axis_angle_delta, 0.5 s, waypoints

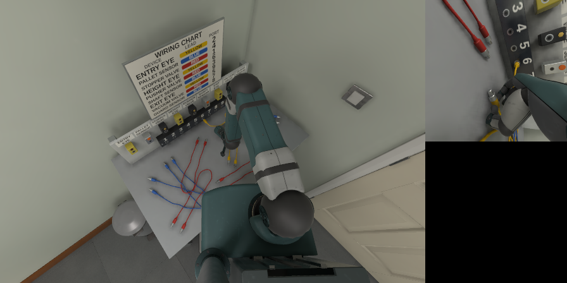R 560 93 0, 38 -33 -87, 72 69 5, 3, tips 18 33 106, 19 58 108, 6 44 72. Camera 5 172 941, 47 -1 -88, -2 -100 0

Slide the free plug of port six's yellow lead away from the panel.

position: -4.1 0.0 1.1; rotation: 0.00 -0.03 1.00 1.3; gripper: 0.0; thumb: 0.0 0.3 -0.1; index: 0.1 -0.5 -0.2; middle: 0.0 0.0 -0.6
